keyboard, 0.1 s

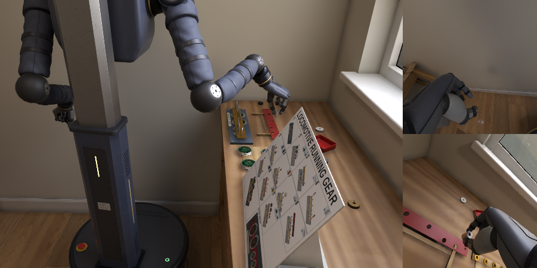R 302 556 1185, 3 100 0, 100 -3 -5, 2, tips 15 36 124, 16 61 125, 7 45 62, -10 43 56, -22 41 51. L -590 712 1340, 0 100 0, 59 0 -81, 10, tips 15 -29 124, 15 -64 126, 6 -44 74, -10 -40 66, -22 -39 59. Base. Camera 1418, 0 49 87, 100 -1 0

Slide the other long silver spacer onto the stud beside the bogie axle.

R> a22 s9 e2 x2
